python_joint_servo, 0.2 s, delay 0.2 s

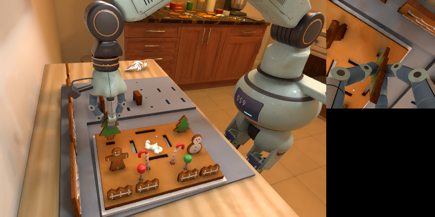R joints -4 54 61 5 59 92, 646 67 103, 0 8 -100, -1 -100 -8, 5, tips 0 -13 146, 7 6 144, -7 6 144. Torso joints 311. Base. Camera 706 514 447, -36 -75 -55, -92 37 10
arm.servo_j([-0.072, 0.947, 1.069, 0.085, 1.029, 1.610])
arm.gripper.move(0.005)
arm.move_thumb(0.000, -0.013, 0.146)
arm.move_index(0.007, 0.006, 0.144)
arm.move_middle(-0.007, 0.006, 0.144)
torso.move(0.311)
base.move(0.000, 0.000, 0.000)

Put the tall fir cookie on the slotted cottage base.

arm.servo_j([-0.074, 0.951, 1.068, 0.088, 1.021, 1.631])
arm.gripper.move(0.000)
arm.move_thumb(0.000, -0.005, 0.142)
arm.move_index(0.001, 0.001, 0.140)
arm.move_middle(-0.002, 0.001, 0.140)
